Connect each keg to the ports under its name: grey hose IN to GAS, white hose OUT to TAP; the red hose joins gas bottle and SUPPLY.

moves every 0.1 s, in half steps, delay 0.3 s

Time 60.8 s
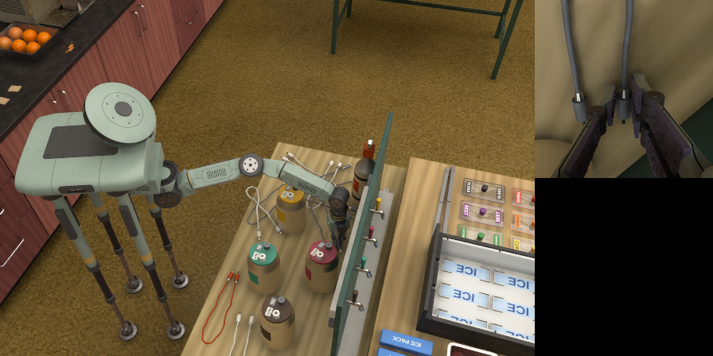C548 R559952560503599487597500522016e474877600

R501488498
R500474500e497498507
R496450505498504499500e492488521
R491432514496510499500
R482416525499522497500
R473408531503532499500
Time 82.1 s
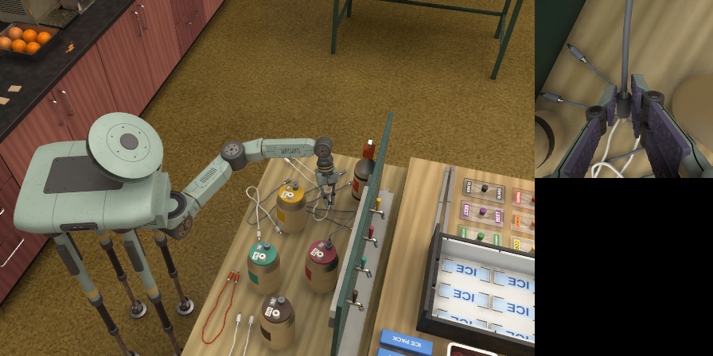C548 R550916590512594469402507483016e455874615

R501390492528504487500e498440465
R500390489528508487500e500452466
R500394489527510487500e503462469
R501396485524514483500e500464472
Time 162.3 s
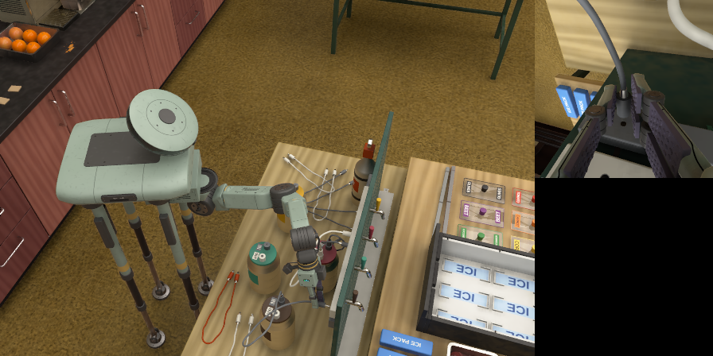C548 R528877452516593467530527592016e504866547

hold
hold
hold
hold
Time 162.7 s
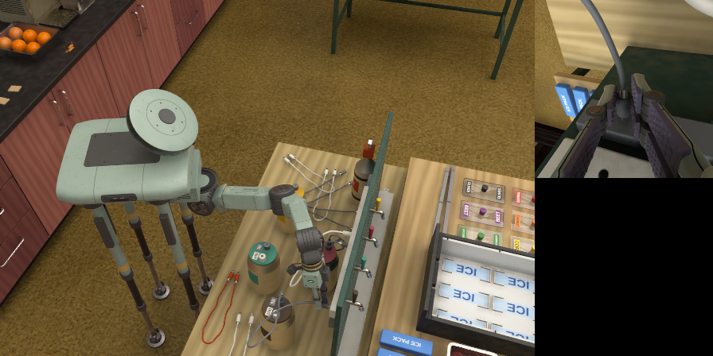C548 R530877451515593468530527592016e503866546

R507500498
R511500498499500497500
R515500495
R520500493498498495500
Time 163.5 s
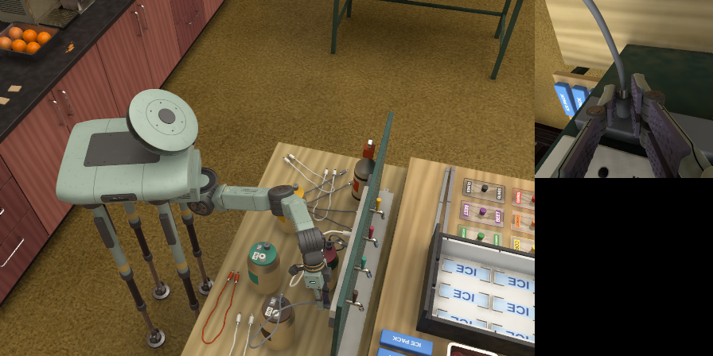C548 R532877450516593468530526592016e502866545

hold
hold
hold
R507498498497500497500
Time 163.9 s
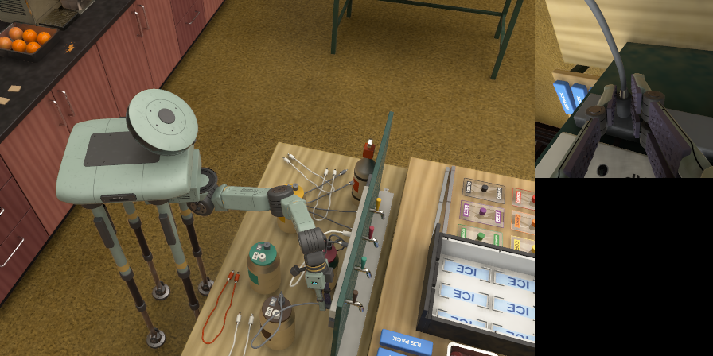C548 R533877450516593468529527592016e502866545

R497498501498502499500
R495498502
hold
hold
R499500502500500500518
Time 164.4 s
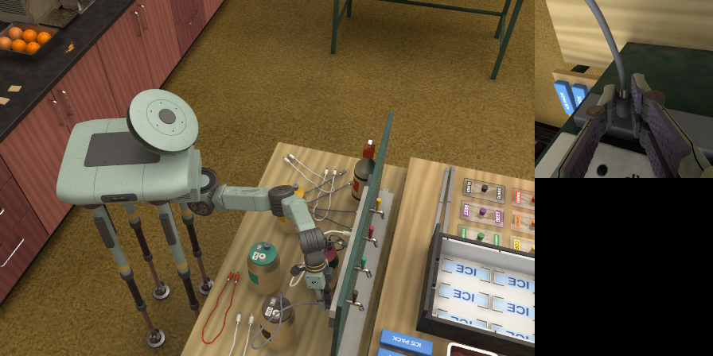C548 R533877450516593467530527591016e503866546

R500500500
hold
R500500500
R499492504
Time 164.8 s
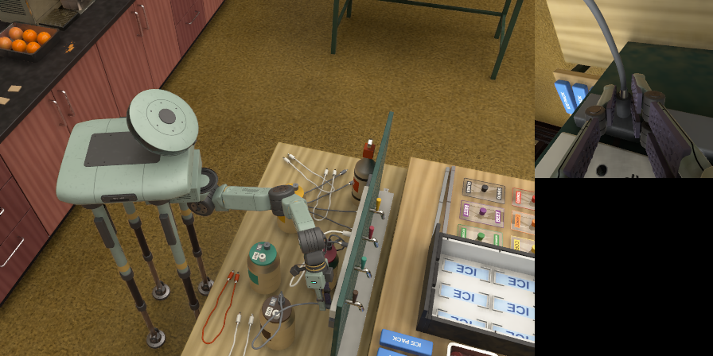C548 R533877450516593467530527591022e503866546

R495484507
R492476510
R492474510
R495478509
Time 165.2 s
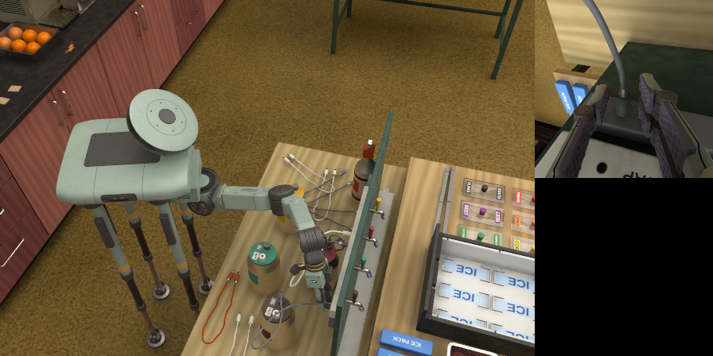C548 R533876451516593467530527591034e503865546

R495482507
hold
hold
R500500500
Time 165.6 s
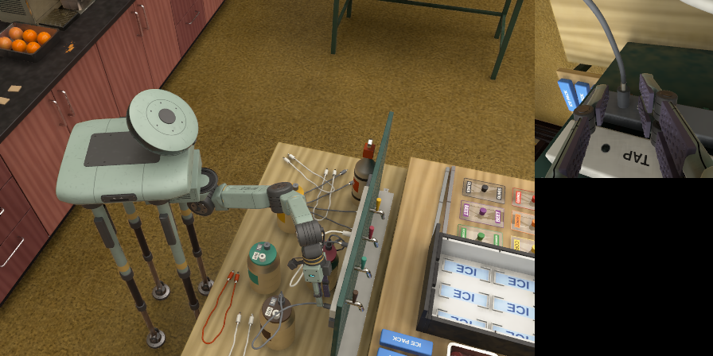C548 R531871453516593467530527591034e502862547

hold
R499496502
R495476507500496500500
R491450514499488502500
R486426520496476505500
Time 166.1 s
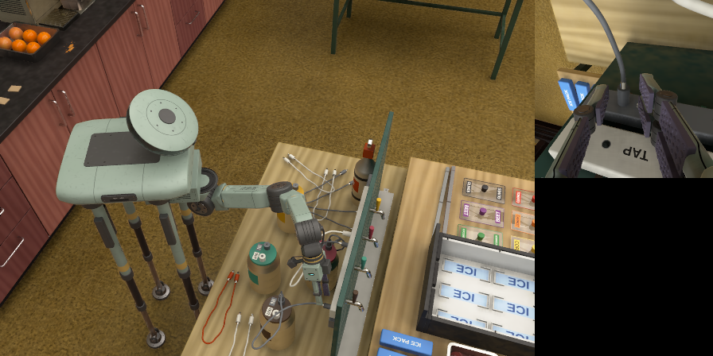C548 R531870453516593467530527591034e502862547

R482418525493466508500
R477430526489458513500
R471448525485456518503e497484518
R462468526483460521500e512500530
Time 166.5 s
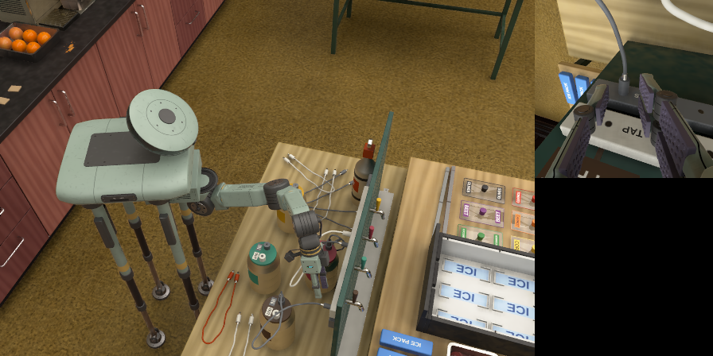C548 R529858456518593467517530594034e497854547

R450482526483464523500e520508538
R435492524485466522500
R420498525485466522500
R412506522488468519500
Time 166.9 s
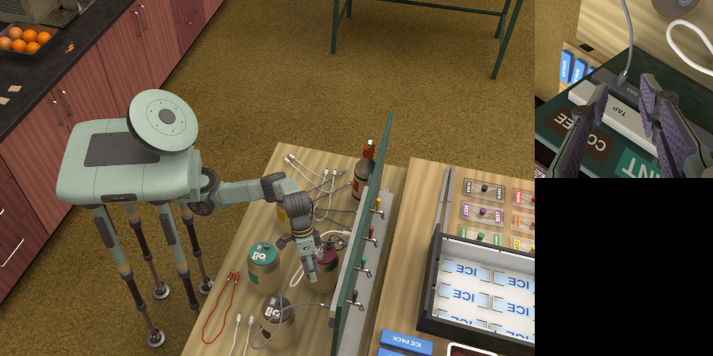C548 R521848462516591462484540590037e499852553

R406512522494468517500
R405520519499466515500
R402526516502464511500e497492503
R405536513505462510500
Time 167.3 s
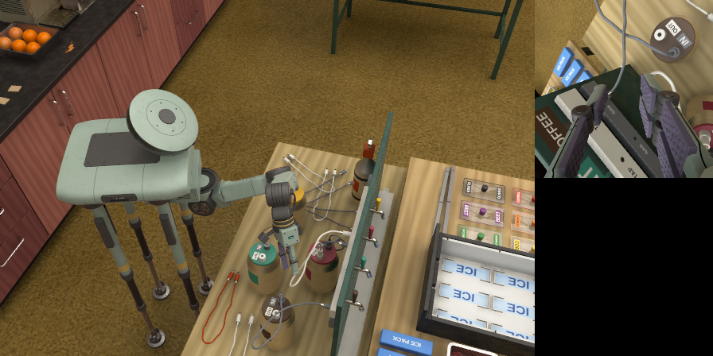C548 R504848467514589457456545578037e502854561

R408548510507460509500
R420558508512460507500
R427568506514460508500
R435582503514462508500
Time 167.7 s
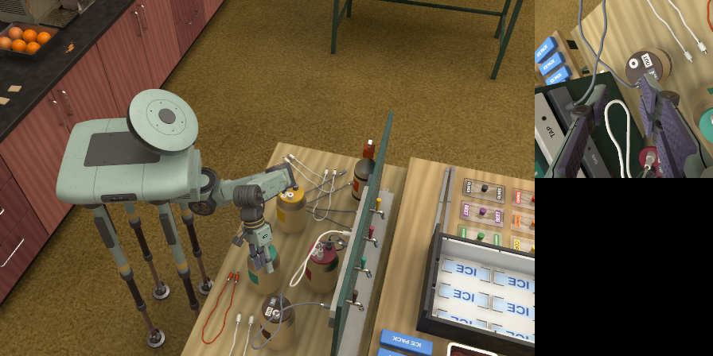C548 R483855470519591462432540562037e500851561

R448588502514464508500e491502467
R459598501514466508500e498514465
R470604501512472507500
R480608501510478506500
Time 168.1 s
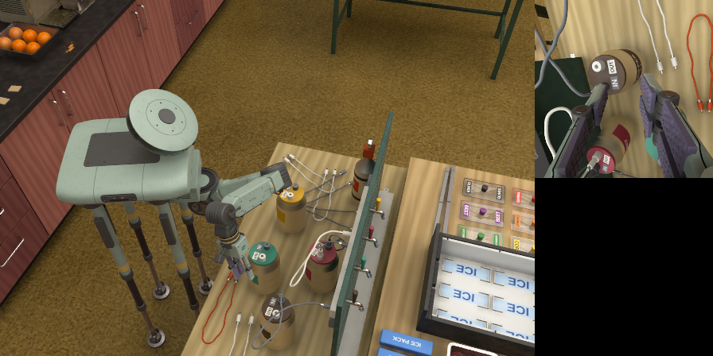C548 R468871471524595478415531543037e497848555

R490610498511480504500
R496612499509484504500
R503612499507488505500
R509610499503490503500
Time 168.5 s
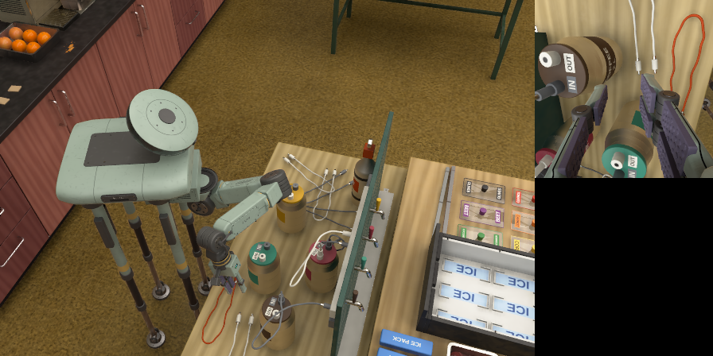C548 R462894472523597491407525527037e498854549

R513608501503494503500e521552491
R513598499501496503500e520552493
R513582499
R511560500500500500500
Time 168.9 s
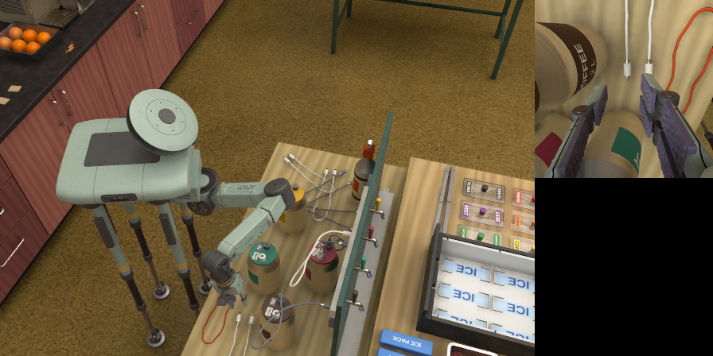C548 R463919471522598498404522519037e502863546

R508544501
R504524500
hold
hold
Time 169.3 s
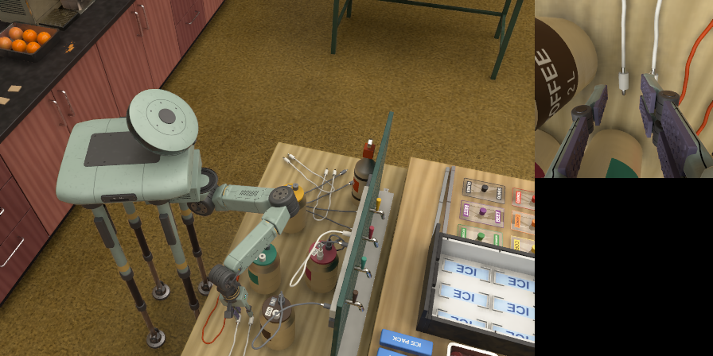C548 R466935471521598500404521518037e504870545

hold
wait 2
R503500499
hold
hold
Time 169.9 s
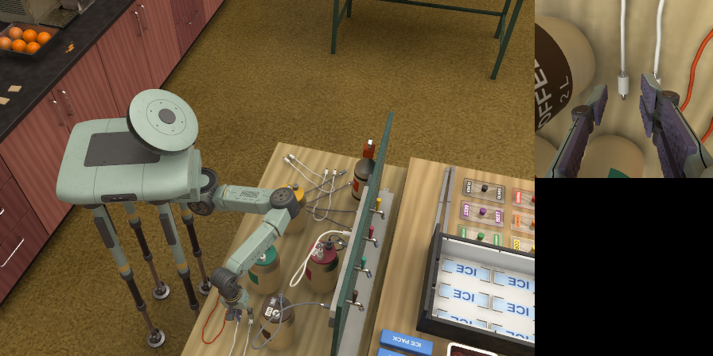C548 R466937471521598499404521518037e505871545

hold
R505518498504496506490
R513536494508494512500
R515550495507496509500
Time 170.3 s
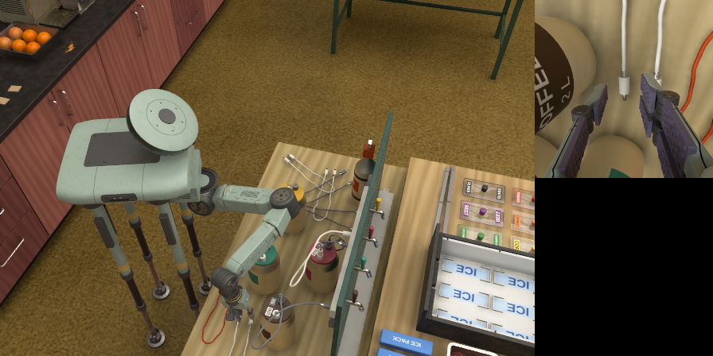C548 R466937471521598499404521518037e505871546

R511554498504498506500
R508546501
R504530500
R502516501
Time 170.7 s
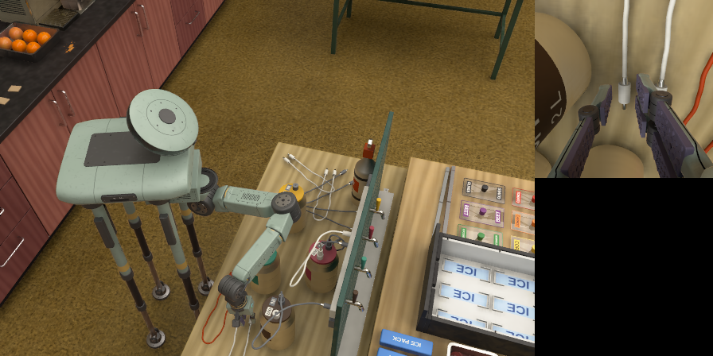C548 R469947470514599505402514516027e506877544

R500510500
hold
hold
R500500500500500500473
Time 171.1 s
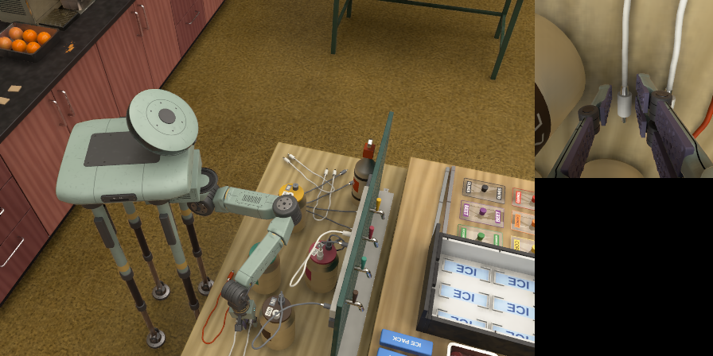C548 R470952470514599505402513516027e507880544

hold
hold
hold
hold
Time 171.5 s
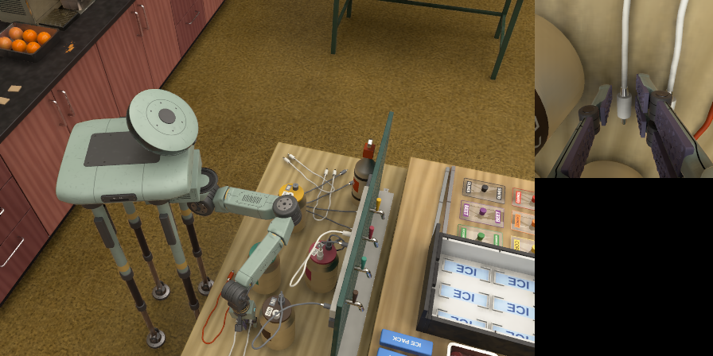C548 R470952470514599505402513516022e507880544

hold
hold
hold
R500488500
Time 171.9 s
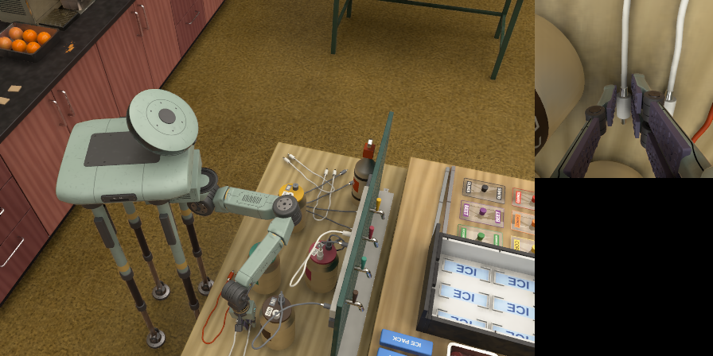C548 R470952470514599505402513516016e507880544

R500474500
R496452500
R489432500
R479416498497500497500
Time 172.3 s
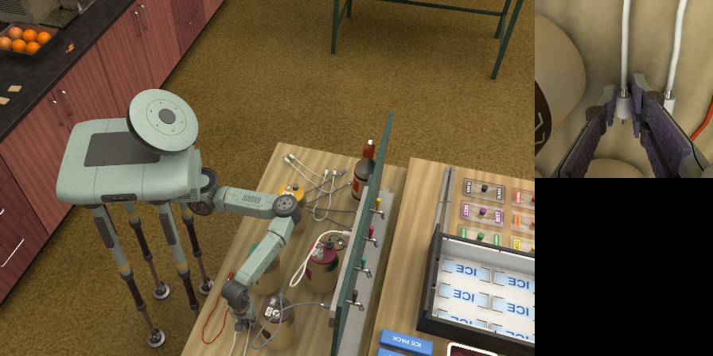C548 R470949470514599505402513516016e507879545

R468406499493500495500
R464398499490502494500
R461392500486502492500e482448508
R461392500481504495500e487456517
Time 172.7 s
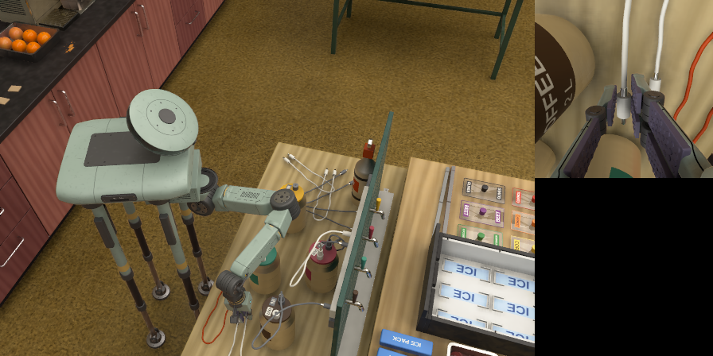C548 R465932470516599502402515515016e504869545

R463394501476506495500e498484512
R465394502470506499500e502492516
R467396502467506502500e503484527
R465394502464506505500e502480533
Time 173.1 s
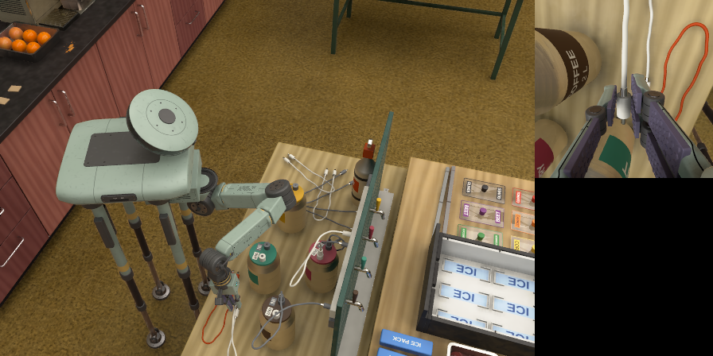C548 R457908470520597487404522516016e501861547

R464400499463506507500e501486530
R465402495462504509500e503490527
R465404491459502512500e504498517
R462412481458500514500e506518490
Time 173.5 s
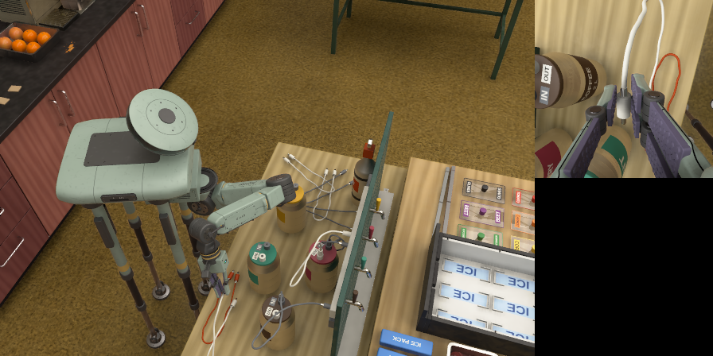C548 R449885471516590461404523514016e502857554

R459426467456496513500e503520475
R463468445456492513500e499518474
R468512432457488511500e505522481
R482544429457484511500
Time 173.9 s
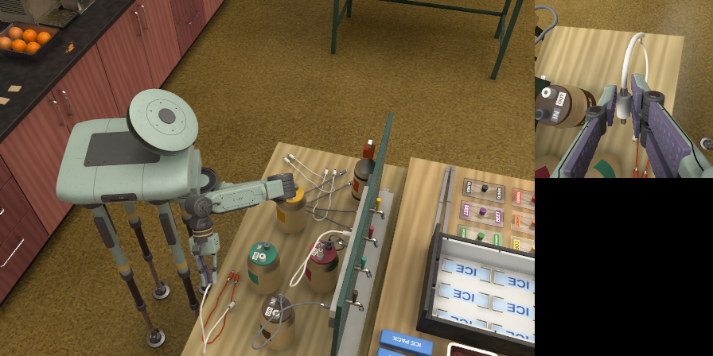C548 R441866466509575435402518507016e502858553

R498562433457480511500
R525558445460476508500
R552544458462472505500
R574518481465468502500
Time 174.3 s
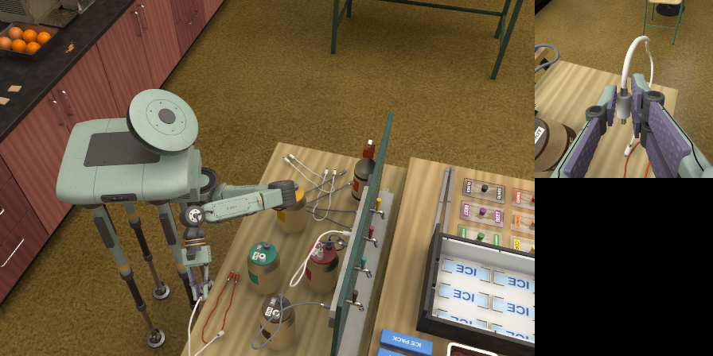C548 R437872452514552416401510490016e503863549

R587496503468466501500
R592484516471460497500
R588478521476458495500
R591480524481456493500
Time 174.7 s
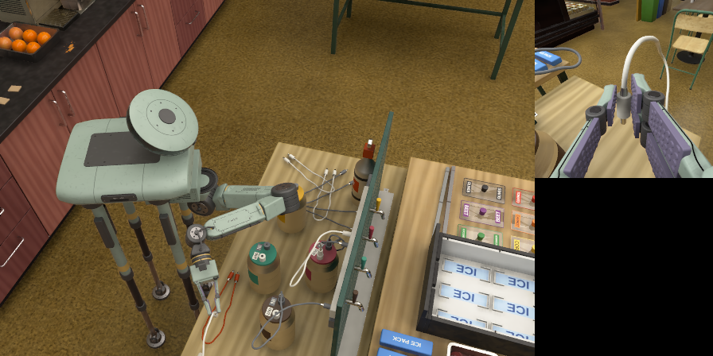C548 R452877447533529410406502466016e506869552

R594490523486458492500
R595510521490460492500
R595530521495462492500e498484512
R580548520498470495500e500492511
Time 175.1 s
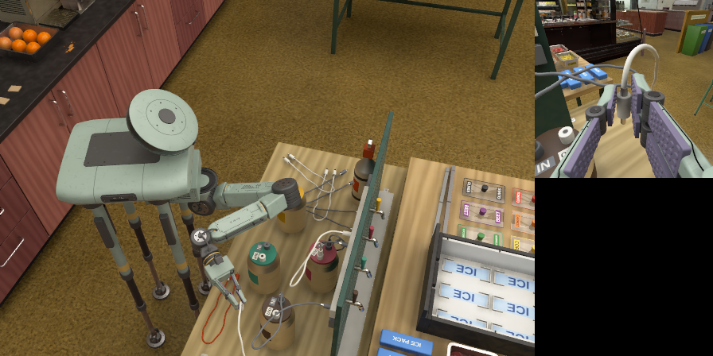C548 R471873452560514421420499439016e506867555

R561554515499482497500e507512509
R545548511501490498500
R529532507
R512514502500498500500
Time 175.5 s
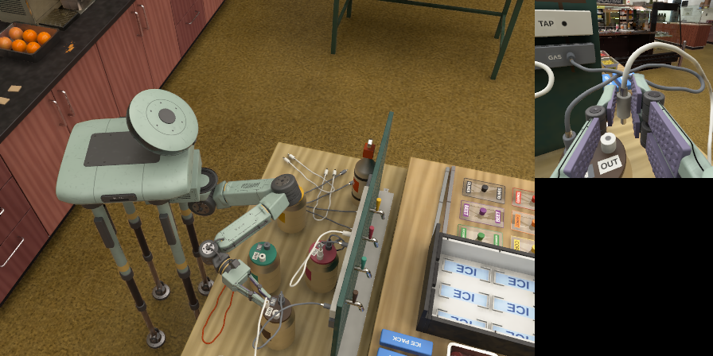C548 R489881456576508435435500424016e507866558

hold
hold
hold
hold
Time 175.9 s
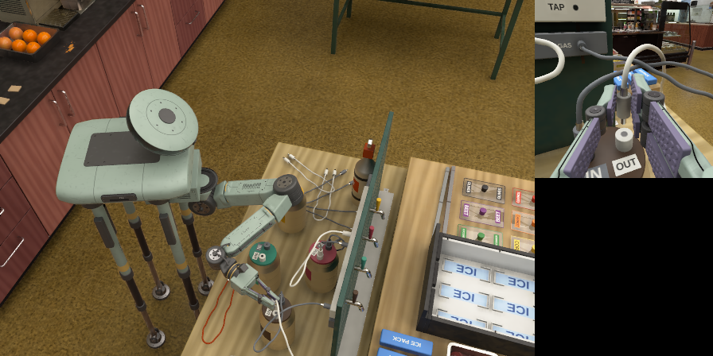C548 R493886457577508437437500422016e508868559

R500500500
hold
hold
hold
